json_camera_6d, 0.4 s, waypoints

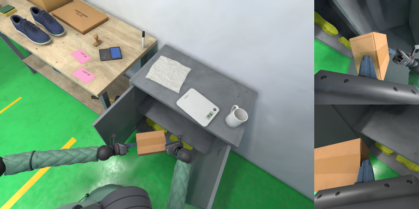R 68 252 1052, -43 -21 88, 90 -15 41, 0. L -151 270 1026, 79 -8 61, 61 -5 -79, 0. Camera 1682, 11 -49 -87
{"right": {"position": [0.068, 0.252, 1.052], "rotation": [-0.044, -0.967, -0.251, 0.902, -0.147, 0.406], "gripper": 0.000}, "left": {"position": [-0.151, 0.270, 1.026], "rotation": [-0.099, -0.995, -0.007, 0.611, -0.055, -0.790], "gripper": 0.000}}

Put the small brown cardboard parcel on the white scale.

{"right": {"position": [0.082, 0.292, 0.949], "rotation": [0.085, -0.968, -0.235, 0.940, 0.000, 0.342], "gripper": 0.000}, "left": {"position": [-0.130, 0.277, 0.942], "rotation": [0.054, -0.998, 0.014, 0.534, 0.017, -0.845], "gripper": 0.000}}
